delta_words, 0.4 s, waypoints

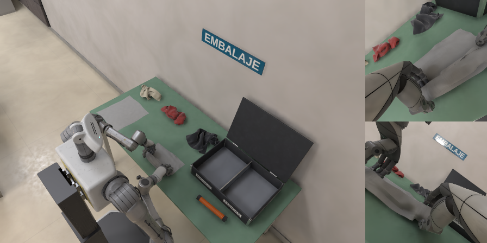R -75 1570 952, 38 81 44, 53 -58 61, 33, tips 14 26 134, 25 74 135, 6 75 136, -11 67 131. L -209 1576 1090, -20 96 -20, -67 -29 -69, 45, tips 13 -20 134, 25 -81 135, 6 -81 135, -11 -82 131. Base. Camera 1603, 2 75 67, 100 -2 0

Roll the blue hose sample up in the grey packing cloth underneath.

R right 0 tipaway 0 close 15t503525492i499486496m500492498r500501500 L right 1 down 1 away 1 tipnear 4 tipleft 4 close 27t503486500i500512500m500509500r500510500 B500500500
